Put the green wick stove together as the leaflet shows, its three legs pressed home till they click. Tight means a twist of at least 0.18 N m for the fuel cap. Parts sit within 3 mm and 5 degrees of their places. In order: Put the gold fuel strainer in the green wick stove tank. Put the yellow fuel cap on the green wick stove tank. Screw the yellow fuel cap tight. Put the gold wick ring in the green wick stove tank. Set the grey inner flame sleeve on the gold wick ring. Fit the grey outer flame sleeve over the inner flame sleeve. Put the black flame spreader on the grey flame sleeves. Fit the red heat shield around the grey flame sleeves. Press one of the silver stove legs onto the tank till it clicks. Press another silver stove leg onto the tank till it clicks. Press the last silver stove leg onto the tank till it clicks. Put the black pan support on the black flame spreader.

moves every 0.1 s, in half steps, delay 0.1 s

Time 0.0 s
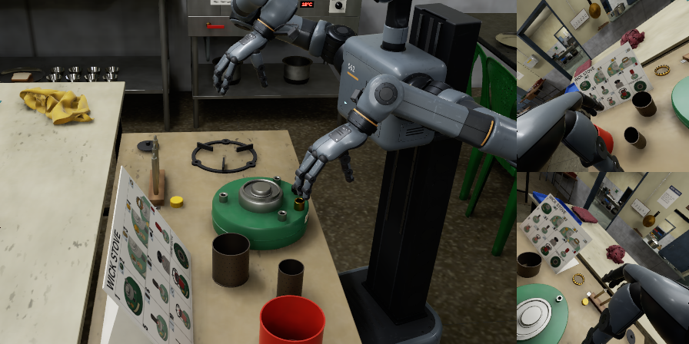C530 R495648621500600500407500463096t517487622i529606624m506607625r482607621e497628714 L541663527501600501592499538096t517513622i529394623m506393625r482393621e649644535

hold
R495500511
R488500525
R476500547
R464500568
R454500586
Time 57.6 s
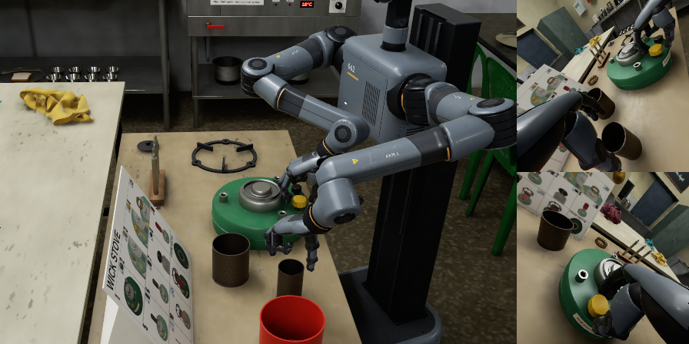C530 R534714591500600500401500515045t512515623i526578625m506576624r487541560e506658660 L527709523500600500579500439076t517500624i528407625m506407625r487460567e622627529

Rt503500500r500499505
Rm500502500
R498496501t501497500i500502500m500505500r500500502
R498482501t501492500i501508500m500512500e498474497
R493462500502498499500t501487500i501513500m500517500e491442501
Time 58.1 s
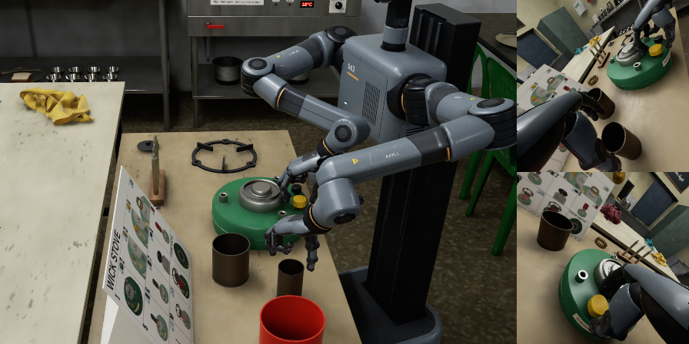C530 R534713591500600500401500515051t516513623i527580625m506580625r487540566e506658660 L527709523500600500579500439076t517500624i528407625m506407625r487460567e622627529

R477442498500494500500t500484500i501514500m500520499e487410509
R454434497500490500500t500485500i501513501m500515500e485386524
R419452494502484499500t500489500m500508500e482390546
R389476493502478499500i500504499e478436561
R375494490499474498500i500502499e474476568
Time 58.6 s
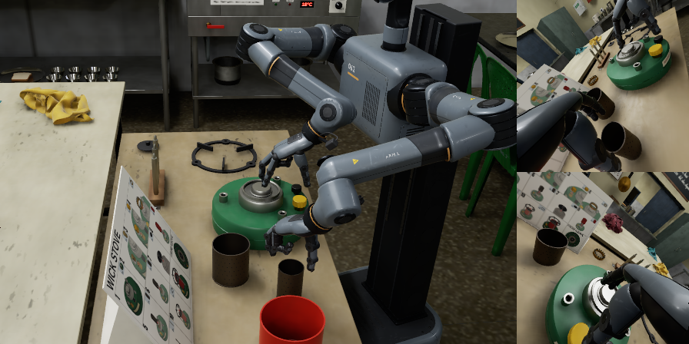C530 R521700590500600500400500505094t517491623i528600626m506603625r487540566e503635664 L527709523500600500579500439076t517500624i528407625m506407625r487460567e622627529

R371504491499474498500e474502566
R371508491500474500500e477518559
R373510491500474500500e481520551
R373510491498474501500e487514542
R371510491498474501500e491514533
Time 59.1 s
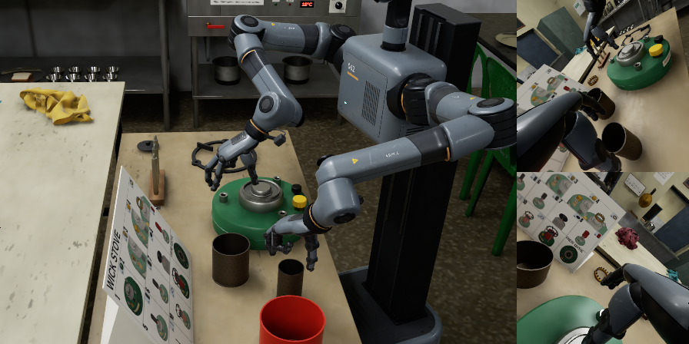C530 R487700587501600501402501480093t517491623i528598626m506603625r487540566e497634680 L526709523500600500579500439076t517500624i528407625m506407625r487460567e622627529

R372510490497476499500e493518519
R372512490497476499500e496518508
R372522490498474501500e498526497
R382536490498476501500e500534483
R401560492498480501500
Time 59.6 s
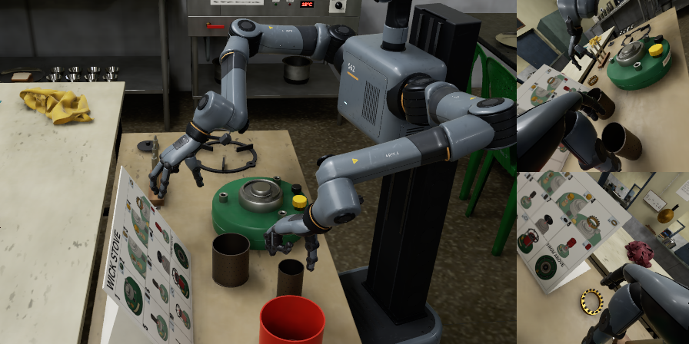C530 R453704585501600501409501458093t517491623i528598626m506603625r487540566e495638684 L527709523500600500579500439076t517500624i528407625m506407625r487460567e622627529

R426580494498482501500
R454584497498488501500
R480574499498492501500
R494556499
R499538498
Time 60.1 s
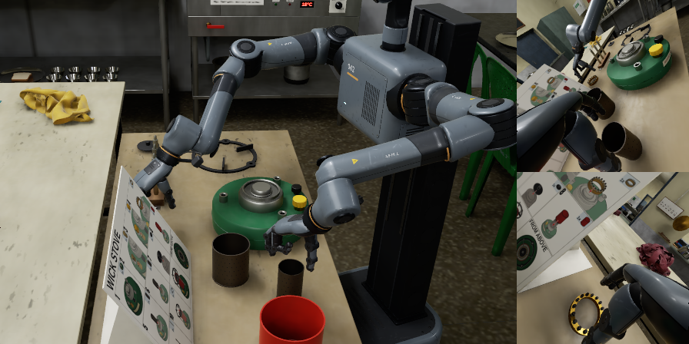C530 R438722584501600500415501447093t517491623i528598626m506603625r487540566e497651677 L526709523500600500579500439076t517500624i528407625m506407625r487460567e622627529

R502520499
hold
hold
R500502500
R500508500
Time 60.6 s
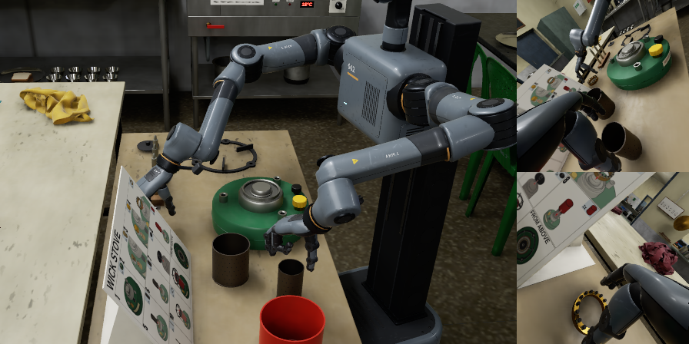C530 R438726584500600500415500447093t517491623i528598626m506603625r487540566e497654676 L527709523500600500579500439076t517500624i528407625m506407625r487460567e622627529

R500516500
R500522500501498502500e504508495
R500524500t500505501i500502499m500497500e504508492
R502520499t500507501i500500499m500495500e504508495
R500516500t500506500i500500499m500495500
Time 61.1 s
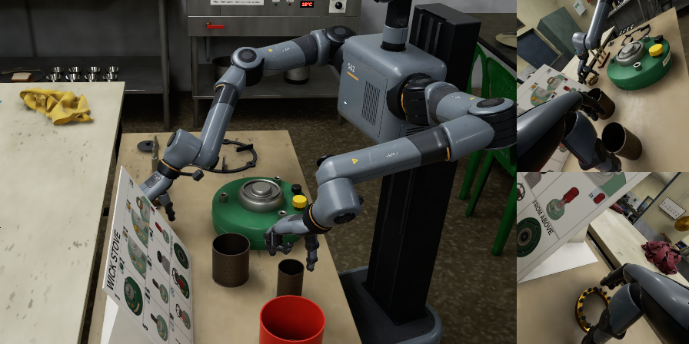C530 R438731583500600500416500446089t517494624i528597626m506602624r487540566e498656675 L526709523500600500579500439076t517500624i528407625m506407625r487460567e622627529

Rt500504500i500502498m500495500
R500502500t500503500i500503498m500495500
Rt500504500i500504498m500495500
Rt500504500i501508498m500495500
Rt500504500m500495500
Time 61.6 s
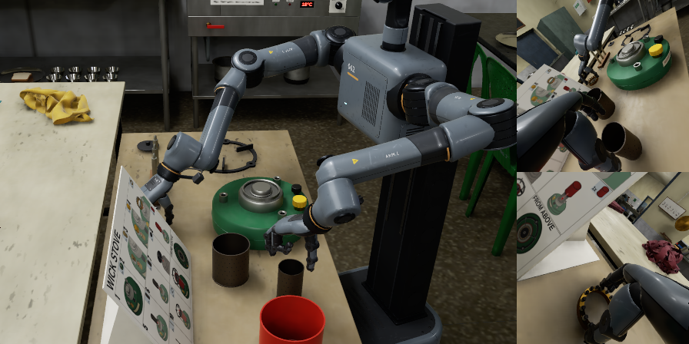C530 R438732583499600500416500446077t517501624i528594627m506593624r487540566e498657674 L527709523500600500579500439076t517500624i528407625m506407625r487460567e622627529

Rt500498500m500495500
Rt500503500i500501500m500499500
Rt500508501i500497501m500498500r500500498
Rt500513500i500496501m500497500r500500497
Rt500510500m500495500r500500497
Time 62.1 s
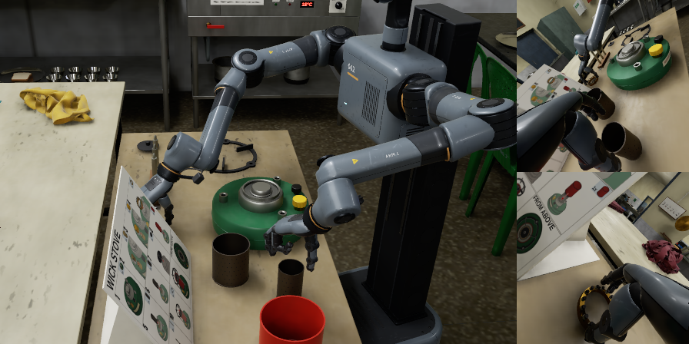C530 R438733583499600500416500446076t517503624i528600626m506592625r487540565e498657674 L527709523500600500579500439076t517500624i528407625m506407625r487460567e622627529

Ri500498501m500493500r500500497
Ri500498500m500491499r500500497
Rr500500497
Rt500508500r500500497
R501496502
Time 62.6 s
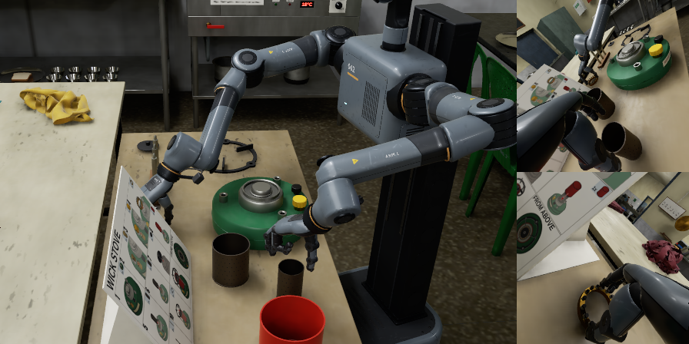C530 R438733583499600500416500446073t517504624i528594627m506592624r487540560e498657675 L526709523500600500579500439076t517500624i528407625m506407625r487460567e622627529

R503482501t500510500i500502499m500493500r500501498
R503462501500498500500
R512436504500492500500
R527416508500486500500r500501499e484446544
R553408515500478500500e483434560
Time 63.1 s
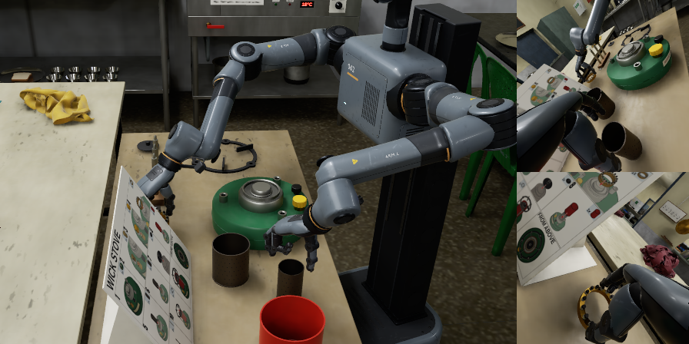C530 R440723584499600500418499443073t517504624i528594627m506592624r487541558e497653678 L526709523500600500579500439076t517500624i528407625m506407625r487460567e622627529

R581414520499470498500e487434574
R604432526501464497500e493444575
R618452529501460497500e498458572
R622464531501458497500e502466564
R624468530501458497500e505472557
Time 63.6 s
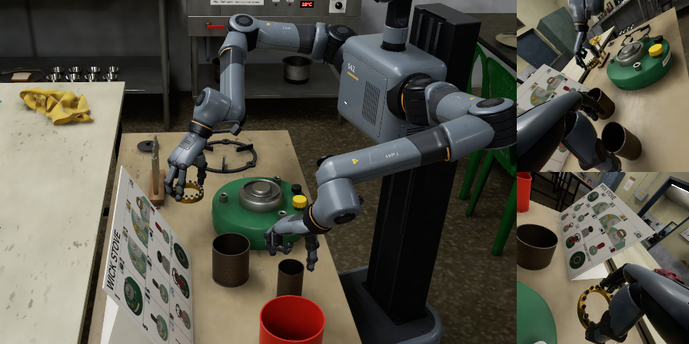C530 R465704590499600499439499421073t517504624i528594627m506592624r487542557e494638696 L527709523500600500579500439076t517500624i528407625m506407625r487460567e622627529

R624470530501460497500e507472550
R624468530501460497500e510470539
R621470529502460499500
R612478526502462499500
R589500522502470496500
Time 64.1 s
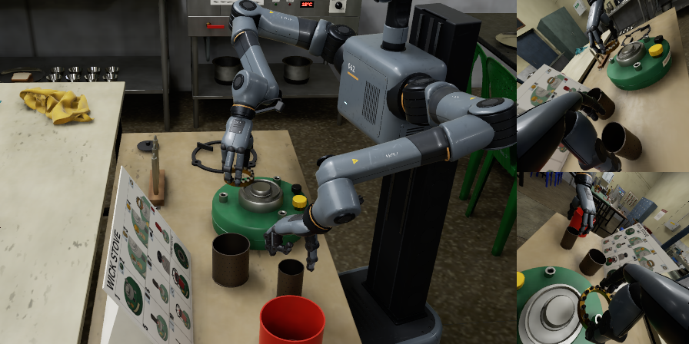C530 R497696597499600499472499404073t517504624i528594627m506592624r487542557e496631709 L527709523500600500579500439076t517500624i528407625m506407625r487460567e622627529

R563520515502478496500
R534532508501486497500
R517532503500492500500
R506518501
hold
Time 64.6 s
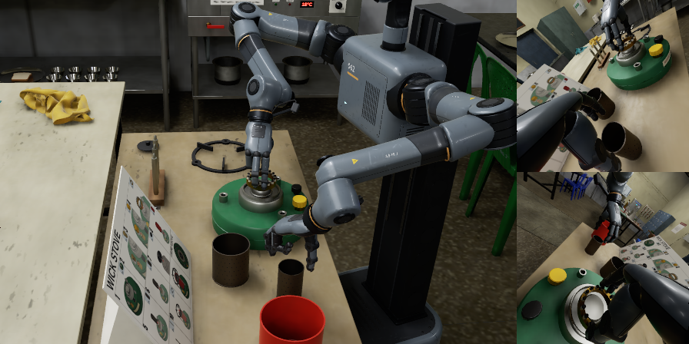C530 R509702600499600500486500401073t517504624i528594627m506592624r487542557e496633712 L526709523500600500579500439076t517500624i528407625m506407625r487460567e622627529

R500500500
hold
R500500500499500498500
R499502498
R498502497498500497500
R498502494498500497500e499500496
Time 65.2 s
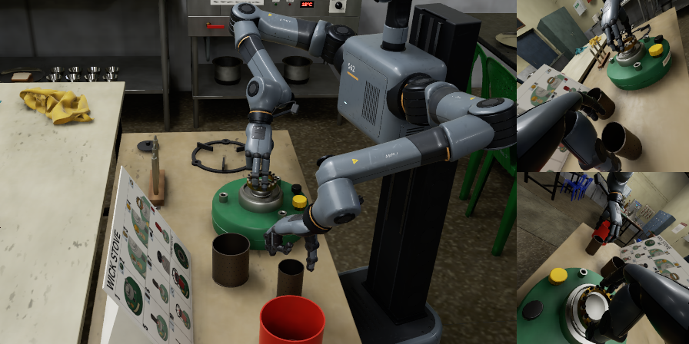C530 R509703600500600500486500401073t517504624i528594627m506592624r487542557e496634711 L526709523500600500579500439076t517500624i528407625m506407625r487460567e622627529

R498504494e499498496
R501508497499500498500e499504496
R500512500i501503499r500501499e499510498
R500514500e499506498
R501514502e499508498
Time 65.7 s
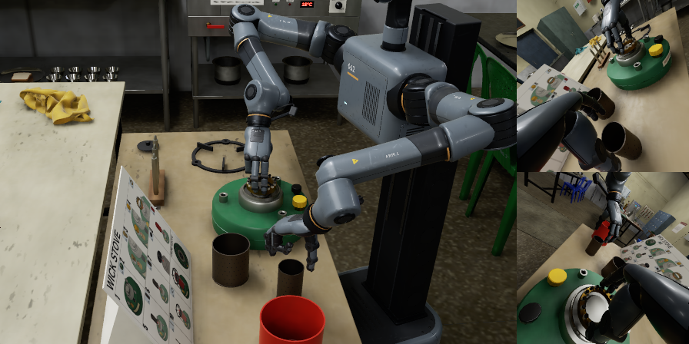C530 R509705599502600498486499401073t517504624i528595627m506592624r486542557e495635711 L527709523500600500579500439076t517500624i528407625m506407625r487460567e622627529

R500512500
R500512500
hold
hold
hold
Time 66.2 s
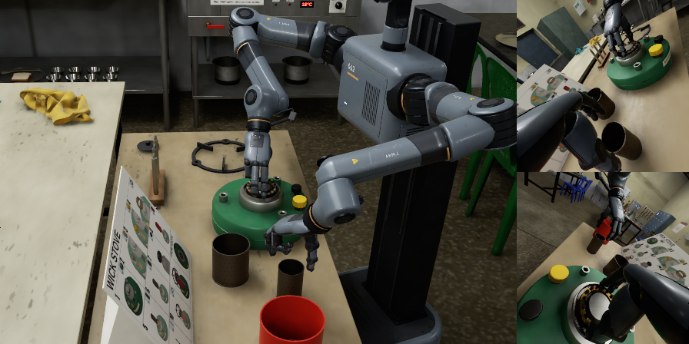C530 R509708599502600498487499401073t517504624i528595627m506592624r486543556e495637710 L527709523500600500579500439076t517500624i528407625m506407625r487460567e622627529

Rt500505501i500502500m500496500
Rt500499500i500501500m500499500
Rm500501500
Rt500499500i500501500m500502500
Rt500498500i500502499m500502500
Rt500497500i500503499m500503500
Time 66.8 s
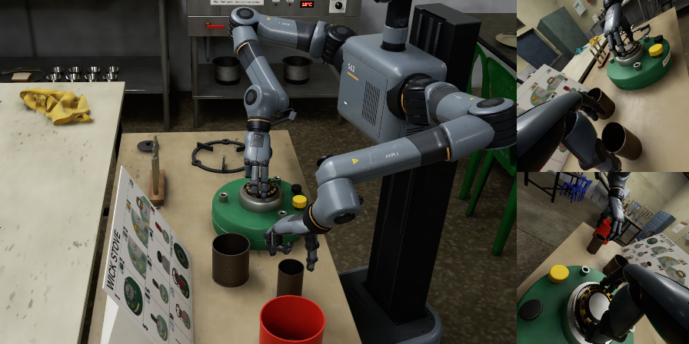C530 R509708599502600498486499401076t517502624i528596627m506593625r486543556e495637710 L527709523500600500579500439076t517500624i528407625m506407625r487460567e622627529

Rt500497500m500505500
hold
Rm500506500
hold
R500492500t500506500i500502498m500495500r500497510 L500500500500496500500
R498476501t500511500i500496498m500489500 L500500500500490500500
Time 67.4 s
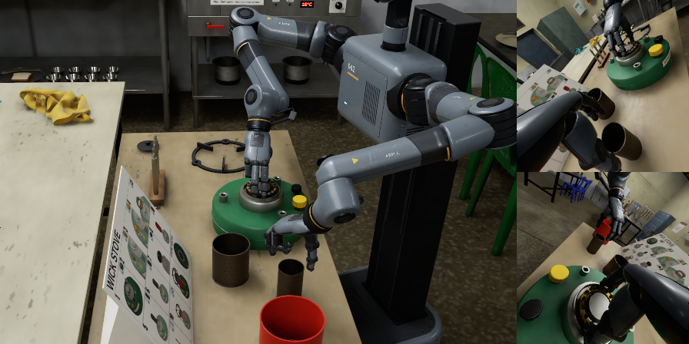C530 R509707599502600498486499401080t517499624i528595627m506595625r486543557e495637711 L526709523500600500579500439076t517500624i528407625m506407625r487460567e622627529

R486464514500504500500t500512500i500496498 L500500500500480500500
R468462538500508500500t500511500m500503500 L502500499500472500500
R448476562500512500500t500510500i500494499m500507500r500500501 L501500502500468500500
R429500581500514500500t500510500i499489500 L501498502500468500500
R422516591502516499500t500508500i499488500e534492579 L498500501500476500500
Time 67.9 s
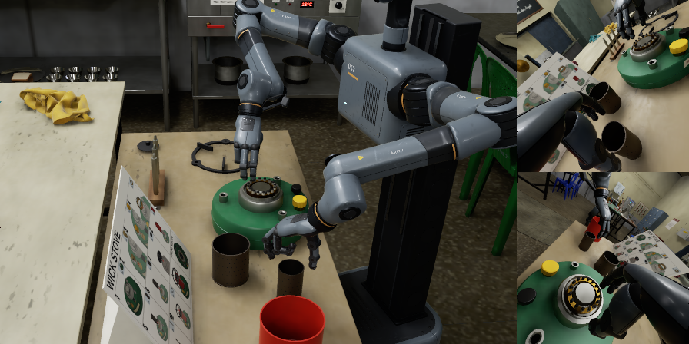C530 R500700608502600498480498402057t517516624i527587625m506592625r487540566e498632720 L527709523500600500591500459076t517500624i528407625m506407625r487460567e626626530

R417520595503518501500t500502500i499489500e538490574 L500500500500482500500
R416520593501520502500t500502500i500495500e540494570 L500500500500488500500
R419520591501518502500i500495500e539498561
R418520594503518501500t500501500i500499500m500498500e536496550
R415522596502518499500t501505499i500497499m500495500r500500498e535498544
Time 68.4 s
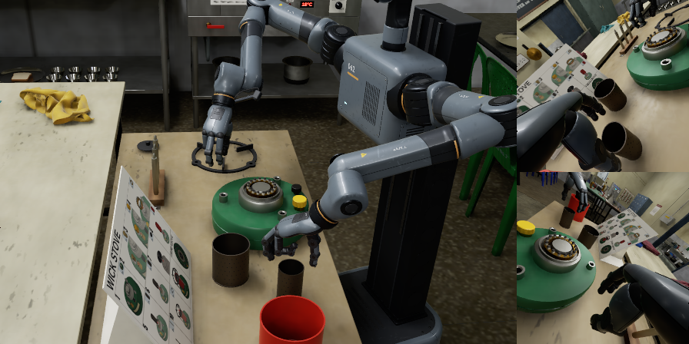C530 R477706634501600498464499407045t517521624i526574625m506592625r487540567e508630739 L527709523500600500595500470076t517500624i528407625m506407625r487460567e629626531

R417522592500518500500t500501500i500498500r500501500e530496533
R416522593501520502500m500492500r500500501
R416518593501518502500t500498500m500488500r500500501
R418520594503518501500t500499500m500488500
R417520595503518501500i500499500m500499500
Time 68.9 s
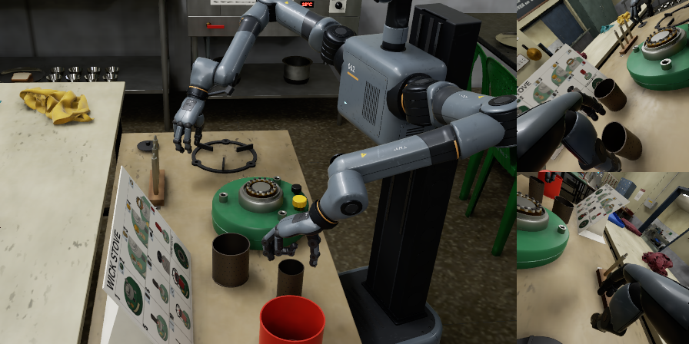C530 R455711660501600498448499414037t517522624i526572625m506579625r487540567e516630748 L526709523500600500595500470076t517500624i528407625m506407625r487460567e629626531

R416520593503518501500t500505499i500497499m500502499r500500499
R416520593501518502500t500499500i500499500m500497500r500499500
R417520592501520502500t500499500i500501500m500495500r500500501
R419518591501518502500r500500501e486512490
R424518587503516501500t500501500i500501500m500501500e483510485
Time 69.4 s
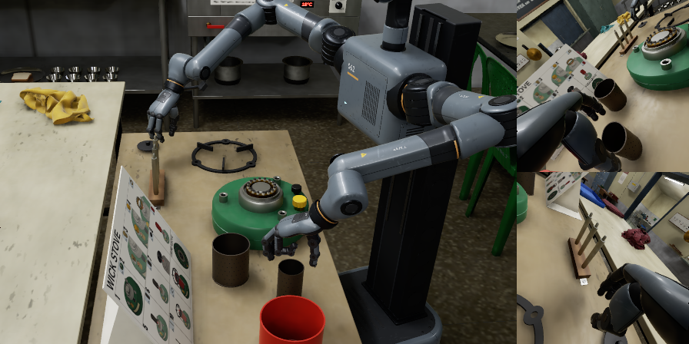C530 R432717686500600499434500425034t517523623i526571625m506575624r487540567e516633750 L526709523500600500595500470076t517500624i528407625m506407625r487460567e629626531

R432520575503514501500t500505500i500497500m500499500r500500498
R447524560500512500500t500499500i500499500m500499500r500500499
R465526541500508500500i500501500m500497500
R481528522501506502500r500500501
R493522507i500501500m500498500
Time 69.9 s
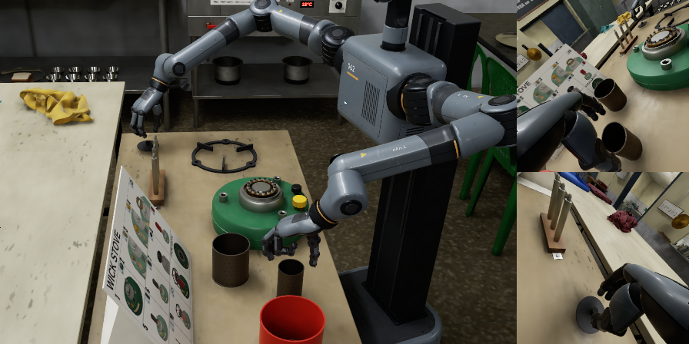C530 R418723702501600500427500432033t517522623i526571625m506573624r487540566e512638746 L526709523500600500595500470076t517500624i528407625m506407625r487460567e629626531

hold
R500502500
L500500500
hold
L500506500
L499520503
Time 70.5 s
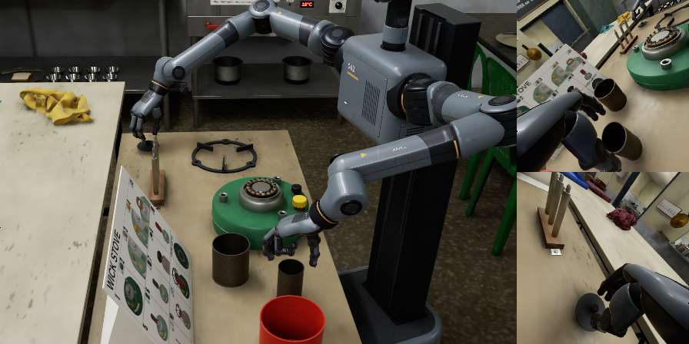C530 R418725702500600500426500433033t517522623i526572625m506571624r487540567e511639745 L526709523500600500595500470076t517500624i528407625m506407625r487460567e629626531

L499532506
L499540506
L499540503t500495500i500505500m500505500
L500534500
L500520500t500495500i500505500m500505500
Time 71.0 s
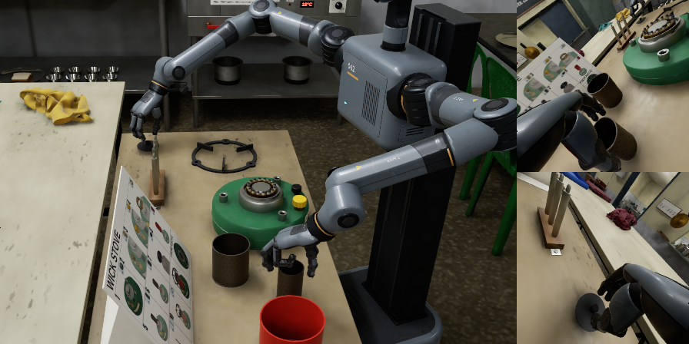C530 R418725702500600500426500433033t517522623i526572625m506571624r487540567e511639745 L526718524501600500595500470071t517497624i528410625m506410625r487460567e626628530

Lt500496500i500505500m500505500
L500500500t500496500i500505500m500505500
Lt500496500i500505500m500505500
Lt500496500i500505500m500505500
Lt500496500i500505500m500505500
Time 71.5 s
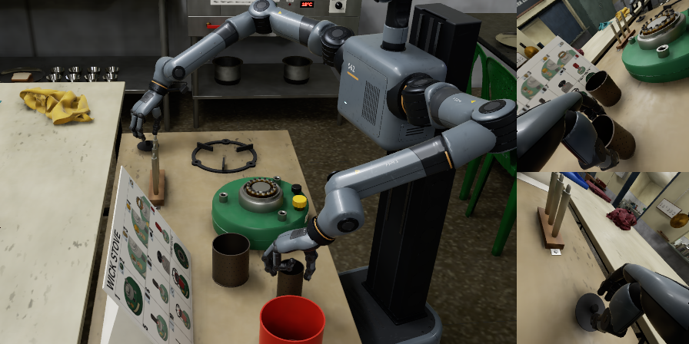C530 R418725702500600500426500433033t517522623i526572625m506571624r487540567e511639745 L526720524500600500595500470057t517491624i527418625m506417625r487460567e625628529

Lt500496500i500505500m500505500
Lt500499500i500501500m500501500
Lt500494500i500502500m500502500r500500499
Lt501488499i500504499m500504499r500500497
Lt501486499i500506500m500506499
Li500506499r500500497
Lt501486498i499508499m500508498r500500497
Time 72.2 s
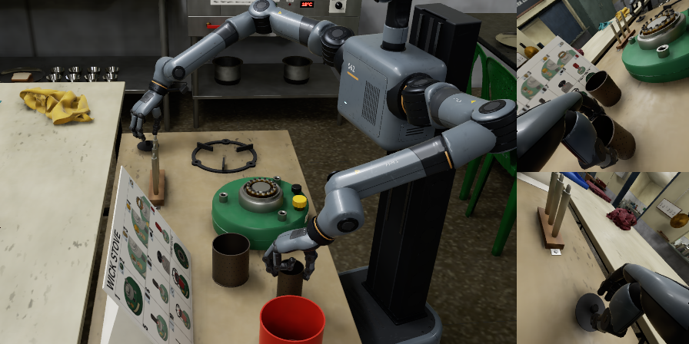C530 R418725702500600500426500433033t517522623i526572625m506571624r487540567e511639745 L526720524500600500595500470052t517489624i527420625m506420625r487460564e625628529

Lt501486499r500500497
Lr500500497
L499490503500502500500
L499472506m500507499r500499497
L496452519500506500500
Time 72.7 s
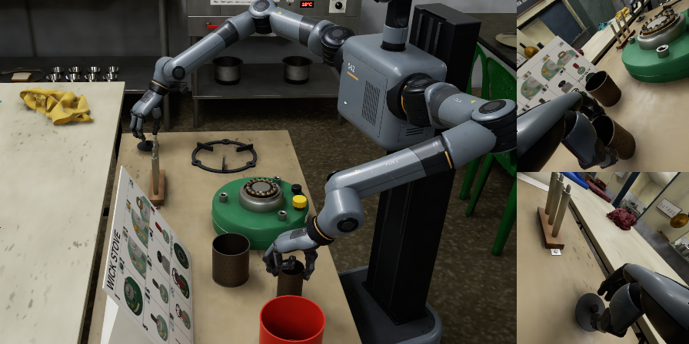C530 R418725702500600500426500433033t517522623i526572625m506571624r487540567e511639745 L526719524500600500595500469051t517489624i527421624m506421624r487460560e625628529

L492440542500512500500
L486438572500520500500r500499499
L479442598500524500500
L475448613502528499500
L474450619502530499500
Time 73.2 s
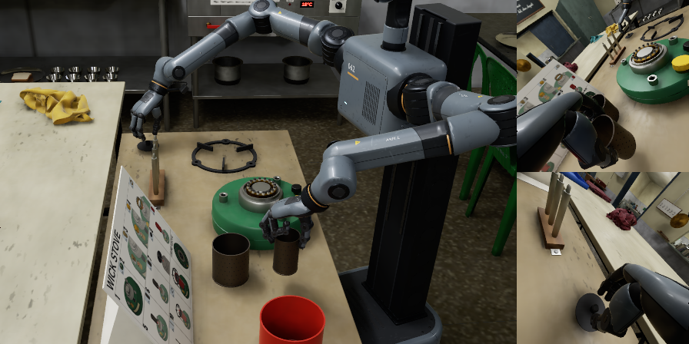C530 R418725702500600500426500433033t517522623i526572625m506571624r487540567e511639745 L523705538500600500590500457051t517489624i527421624m506421625r487458557e628626531

L476450618500530500500
L476450618500532500500e452488494
L474448619500532500500e443484495
L474448619501530502500e436484498
L477452617503528501500e428488500
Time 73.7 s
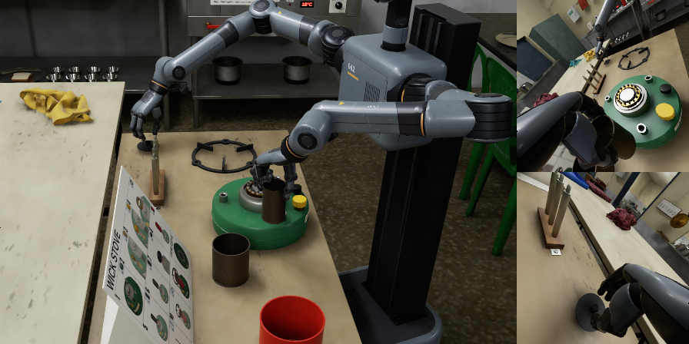C530 R418725702500600500426500433033t517522623i526572625m506571624r487540567e511639745 L516691570500600499574499433051t517489624i527421624m506421625r487458557e617623529

L477452609502526499500e426482504
L480470596500524500500
L484496576501520502500
L490518550503514501500
L494528523501508502500
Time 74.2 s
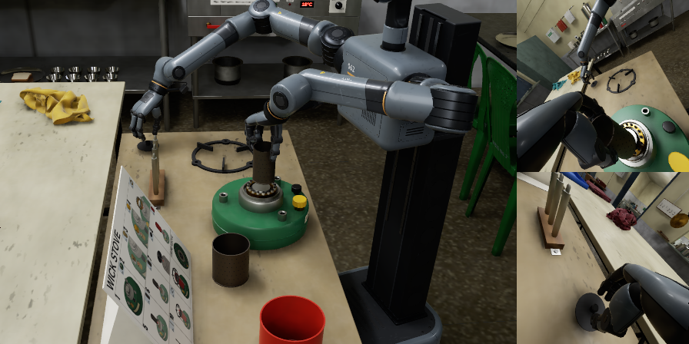C530 R418725702500600500426500433033t517522623i526572625m506571624r487540567e511639745 L511683597500600499556499417051t517489624i527421624m506421625r487458557e598620530

L498524504
L502512499
hold
hold
hold
